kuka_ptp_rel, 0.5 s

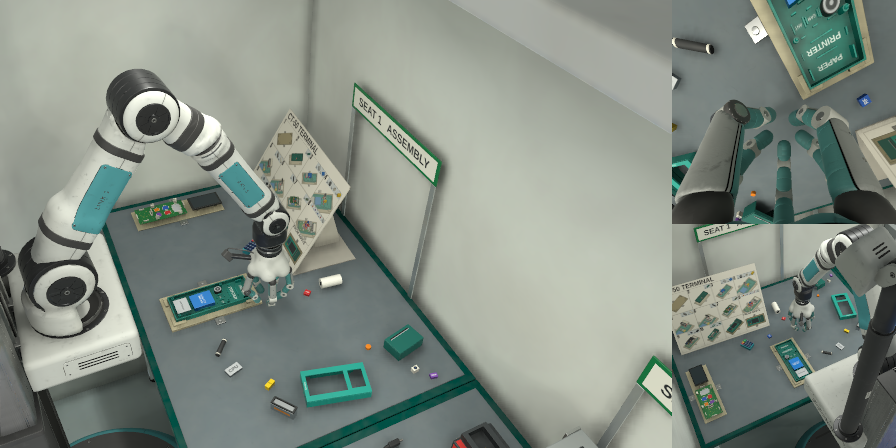R joints -4 27 122 3 31 -4, 496 41 77, -1 2 -100, 99 10 0, 33, tips 0 -29 147, 22 -7 147, 13 18 147, -13 18 147, -22 -7 147. Torso joints 697. Base. Camera 85 -924 1182, 40 66 -64, 88 -47 7

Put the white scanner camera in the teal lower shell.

PTP_REL {A1 4.35, A2 2.77, A3 -4.95, A4 -0.27, A5 2.33, A6 -14.15}
GRIP(16.5)
SET_thumb({thumb_x 0.0, thumb_y 5.7, thumb_z -2.6})
SET_index({index_x -8.4, index_y 3.1, index_z -4.2})
SET_middle({middle_x -6.1, middle_y -7.0, middle_z -4.2})
SET_ring({ring_x 4.6, ring_y -6.7, ring_z -3.1})
SET_little({little_x 8.4, little_y 2.5, little_z -3.6})
